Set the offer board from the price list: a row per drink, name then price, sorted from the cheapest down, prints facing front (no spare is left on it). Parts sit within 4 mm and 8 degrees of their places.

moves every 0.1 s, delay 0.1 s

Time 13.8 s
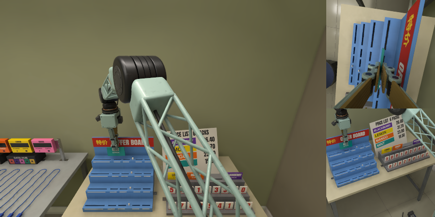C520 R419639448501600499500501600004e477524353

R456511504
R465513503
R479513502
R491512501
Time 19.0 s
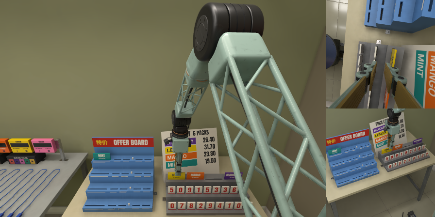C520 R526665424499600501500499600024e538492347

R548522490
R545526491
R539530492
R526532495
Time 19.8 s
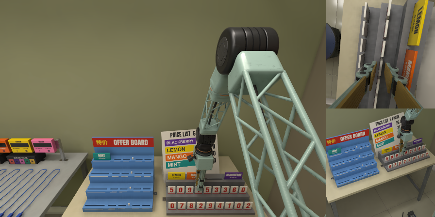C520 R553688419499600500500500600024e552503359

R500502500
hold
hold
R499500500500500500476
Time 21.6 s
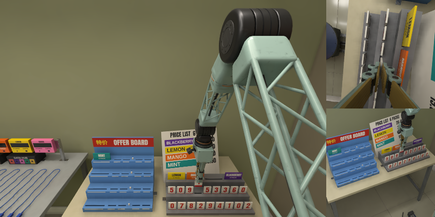C520 R550668419500600501500499600004e550489344

R468459508
R457472511
R450484512
R446492513
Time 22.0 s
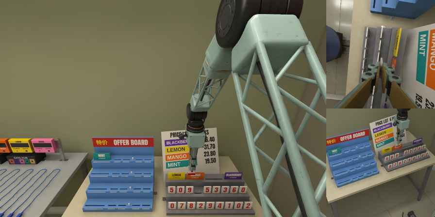C520 R535652423501600500501500600004e540485339

R446494513
R445494514
R446495513
R446495513
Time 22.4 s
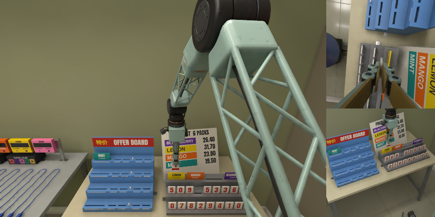C520 R511648429501600500500500600004e527488341

R445494513
R445494513
R446495513
R446494514
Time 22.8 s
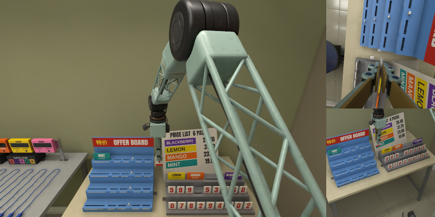C520 R487645435501600500500500600004e515494344

R446494514
R446495513
R446496512
R445497513
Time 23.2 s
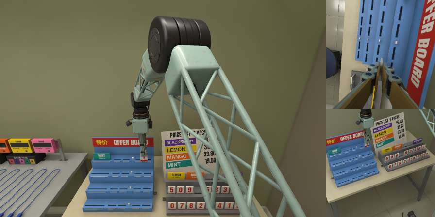C520 R463642441501600499500501600004e502502347

R446498514
R445500514
R447502513
R454506512
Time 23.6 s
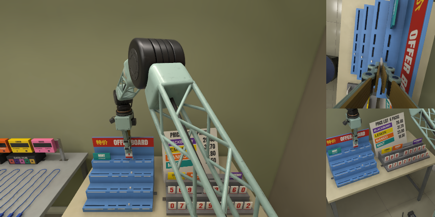C520 R439641447501600499500501600004e488513352

R462509510
R477513506
R490513503
R498508501
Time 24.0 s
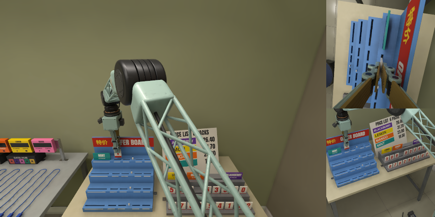C520 R425645450501600500500500600004e481522355

hold
R501500500
hold
hold
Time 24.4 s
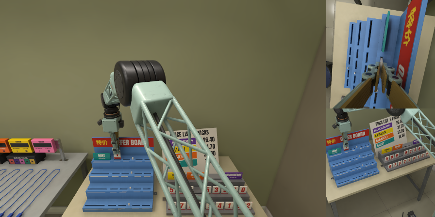C520 R425647450500600500500500600004e482521355

hold
R500503500
R499506500
R499510500
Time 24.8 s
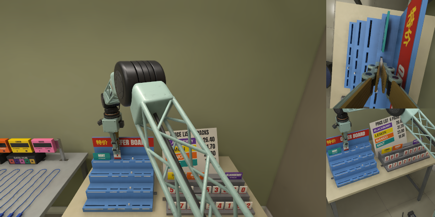C520 R425648450500600500500500600004e481522355

R500511500
R500510500
R500507500
hold
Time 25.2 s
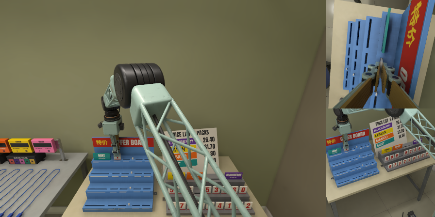C520 R425652450500600500500500600004e481524356

hold
R500502500500501500512
hold
hold
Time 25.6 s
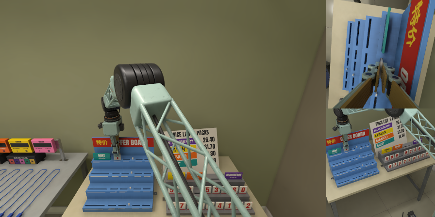C520 R425652450500600501501499600004e481523356

hold
hold
hold
R500495500
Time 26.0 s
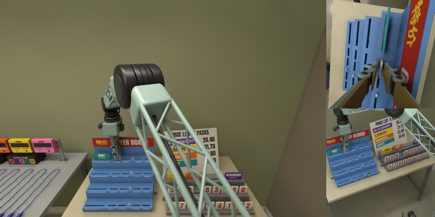C520 R425652450500600500501500600018e481524356

R500486500
R504478499
R511474497
R523478494
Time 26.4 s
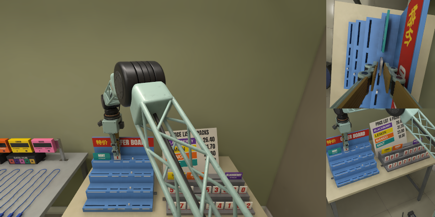C520 R426646450500600501501499600018e483519353

R537488490
R547498488
R552504486
R552508486
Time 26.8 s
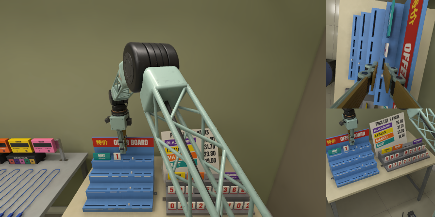C520 R443642445499600501501499600018e495506348

R552512486
R552514486
R551514487
R551514487
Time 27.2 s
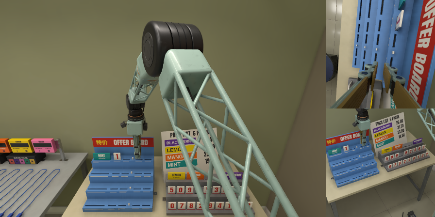C520 R466647439499600501501499600018e507498346

R551515487
R551515486499499498506
R550516487
R550517487499500499500
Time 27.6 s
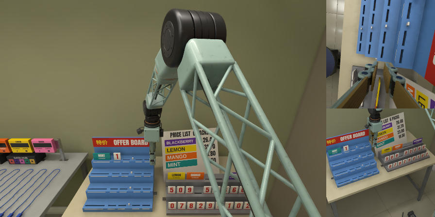C520 R489654433499600501500499600024e518494345

R550518487
R549519487
R548520487
R548522487
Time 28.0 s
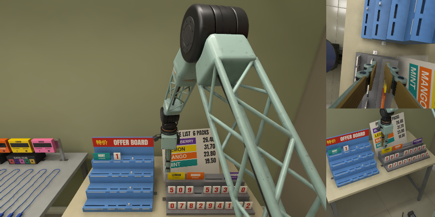C520 R511662427498600501500499600024e530493346

R547524487
R545527488
R541531490
R531533492
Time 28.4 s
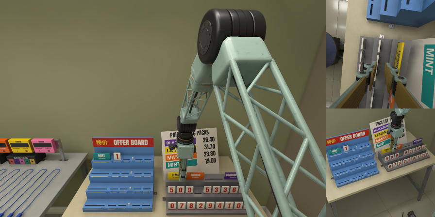C520 R532674421498600500500500600024e541496351

R519533495
R508528497
R502521500500500498500
R500512500
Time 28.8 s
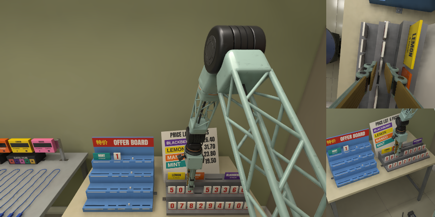C520 R539687419499600500501500600024e543503358

hold
R500500500
hold
hold
